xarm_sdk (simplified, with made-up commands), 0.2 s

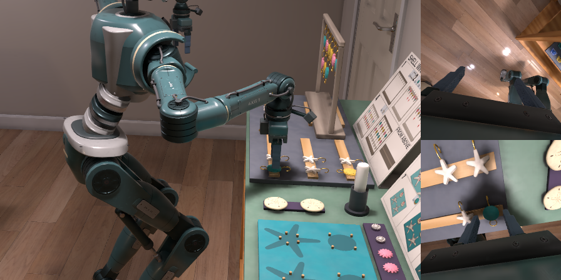R 269 -471 57, 3 1 -100, -47 -88 -2, 52. L 362 431 130, 0 0 -100, 0 -100 0, 110. Base. Camera -469 -1621 722, 39 82 -41, 91 -42 2
right.set_servo_cartesian([269.4, -471.1, 56.9, -178.6, -1.1, -27.8])
right.set_gripper_position(404)
left.set_servo_cartesian([362.0, 431.2, 129.9, -180.0, 0.0, 0.1])
left.set_gripper_position(850)
base.move(0.0, 0.0, 0.0)

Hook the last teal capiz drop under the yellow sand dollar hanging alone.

right.set_servo_cartesian([268.9, -470.3, 42.9, -178.7, -1.1, -28.2])
left.set_servo_cartesian([362.0, 431.2, 129.9, -180.0, -0.1, 0.1])
base.move(-0.1, -0.1, 0.0)
